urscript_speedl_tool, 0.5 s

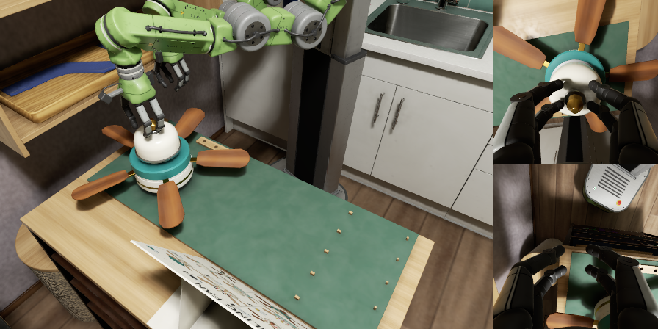R -268 649 1085, 0 100 0, 89 0 -45, 31, tips 18 -24 146, 18 23 146, -18 23 146, -18 -23 146. L -277 569 749, 0 100 0, -69 0 72, 37, tips 19 27 147, 18 -27 147, -18 -27 146, -18 27 146. Base. Camera 786, -2 69 72, 100 3 0

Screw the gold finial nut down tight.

speedl(in_tool([0.000, 0.000, 0.000, 0.00, 0.00, 0.00]), a=5) # right
rq_move(192) # right
set_thumb([0.000, 0.000, 0.000]) # right
set_index([0.000, 0.000, 0.000]) # right
set_middle([0.000, 0.000, 0.000]) # right
set_ring([0.000, 0.000, 0.000]) # right
speedl(in_tool([-0.020, -0.032, 0.001, 0.00, 0.01, -2.20]), a=5) # left
rq_move(179) # left
set_thumb([0.000, 0.000, 0.000]) # left
set_index([0.000, 0.000, 0.000]) # left
set_middle([0.000, 0.000, 0.000]) # left
set_ring([0.000, 0.000, 0.000]) # left
set_base([0.000, 0.000, 0.000])
